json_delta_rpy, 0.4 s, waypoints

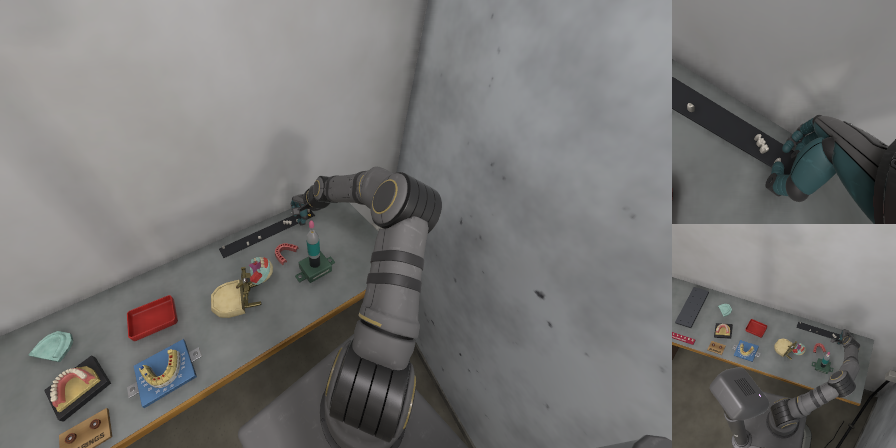R 571 -201 11, 5 24 -97, 98 -20 0, 8, tips 14 24 91, 15 54 92, 5 36 62. Base. Head -39 48. Camera 1 108 688, 52 -43 -74, -63 -78 0

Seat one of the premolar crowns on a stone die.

{"arm": {"position": {"x": 0.2, "y": 2.3, "z": -9.0}, "thumb": {"thumb_x": 0.0, "thumb_y": 0.4, "thumb_z": -0.5}, "index": {"index_x": -0.4, "index_y": 0.1, "index_z": 0.0}, "middle": {"middle_x": 0.0, "middle_y": 0.0, "middle_z": 0.1}}, "base": {"forward": -0.1, "left": 0.0, "turn_left": 0.0}}
